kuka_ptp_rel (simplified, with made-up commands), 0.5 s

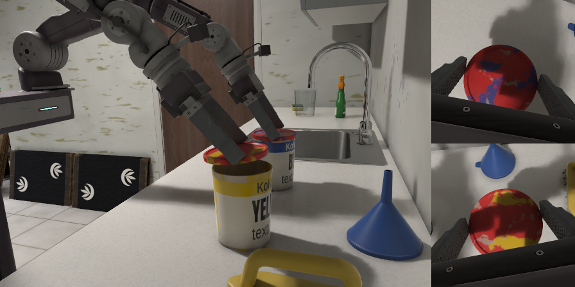R joints -13 56 71 1 14 -1, 686 -44 170, 62 15 -77, 22 -97 0, 107. L joints 5 62 57 0 28 0, 698 240 144, 53 5 -85, 8 -100 0, 107. Torso joints 800. Camera 849 -575 301, -34 91 -22, 94 34 -4

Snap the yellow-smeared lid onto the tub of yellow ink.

R: PTP_REL {A1 -0.04, A2 -0.70, A3 1.27, A4 -0.03, A5 -0.72, A6 0.04}
R: GRIP(97.5)
L: PTP_REL {A1 0.00, A2 -2.47, A3 1.62, A4 -0.04, A5 0.70, A6 0.04}
L: GRIP(97.6)
